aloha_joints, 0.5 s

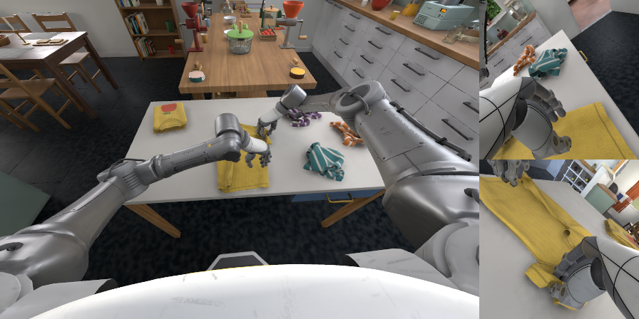R joints 77 36 -123 39 -5 64 64, 724 -197 816, 1 0 -100, -16 99 0, 1, tips 18 45 133, 25 61 134, 7 63 134, -12 59 131. L joints 50 22 -60 113 54 -70 5, 503 -111 871, 1 0 -100, -14 99 0, 32, tips 15 -27 134, 25 -75 135, 6 -76 135, -11 -76 132. Torso joints 723. Base. Camera 130 -7 1413, 60 -5 -80, -9 -100 0
[0.870, 0.389, -1.049, 1.975, 0.935, -1.220, 0.088, 0.31, 0.015, -0.027, 0.134, 0.025, -0.075, 0.135, 0.006, -0.076, 0.135, -0.011, -0.076, 0.132, 1.351, 0.630, -2.141, 0.685, -0.095, 1.110, 1.118, 0.01, 0.018, 0.045, 0.133, 0.025, 0.061, 0.134, 0.007, 0.063, 0.134, -0.012, 0.059, 0.131, 0.723, 0.000, 0.000, 0.000]

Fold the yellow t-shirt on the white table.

[0.883, 0.351, -1.104, 1.972, 1.011, -1.196, -0.042, 0.33, 0.014, -0.025, 0.134, 0.025, -0.076, 0.135, 0.006, -0.076, 0.135, -0.011, -0.076, 0.132, 1.345, 0.623, -2.144, 0.676, -0.095, 1.111, 1.117, 0.00, 0.019, 0.058, 0.128, 0.024, 0.055, 0.132, 0.006, 0.060, 0.133, -0.012, 0.059, 0.131, 0.722, 0.000, 0.000, 0.000]
